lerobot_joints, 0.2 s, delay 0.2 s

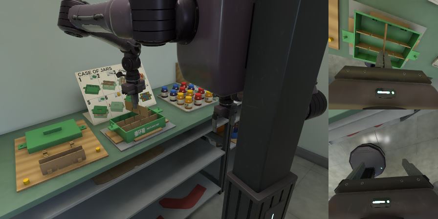R joints -32 -3 5 117 -3 -84 -3, 286 -245 804, 0 0 -100, 0 -100 0, 110. L joints 92 28 -115 88 -66 3 -8, 499 139 935, 0 0 -100, 37 -93 -1, 2. Torso joints 833. Base. Camera -378 443 1349, 80 -42 -43, -48 -88 -4
{"right_j1.pos": -32.0, "right_j2.pos": -2.8, "right_j3.pos": 5.2, "right_j4.pos": 116.5, "right_j5.pos": -3.0, "right_j6.pos": -84.4, "right_j7.pos": -2.8, "right_grip.pos": 100, "left_j1.pos": 92.4, "left_j2.pos": 27.9, "left_j3.pos": -115.5, "left_j4.pos": 88.4, "left_j5.pos": -66.0, "left_j6.pos": 2.7, "left_j7.pos": -7.7, "left_grip.pos": 2, "t1.pos": 832.9, "forward.pos": 0.0, "left.pos": 0.0, "turn_left.pos": 0.0}

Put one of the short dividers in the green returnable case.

{"right_j1.pos": -32.1, "right_j2.pos": -2.9, "right_j3.pos": 5.2, "right_j4.pos": 117.3, "right_j5.pos": -3.1, "right_j6.pos": -85.0, "right_j7.pos": -2.9, "right_grip.pos": 100, "left_j1.pos": 91.9, "left_j2.pos": 18.2, "left_j3.pos": -117.0, "left_j4.pos": 82.1, "left_j5.pos": -64.1, "left_j6.pos": 5.2, "left_j7.pos": -14.7, "left_grip.pos": 0, "t1.pos": 828.6, "forward.pos": 0.0, "left.pos": 0.0, "turn_left.pos": 0.0}
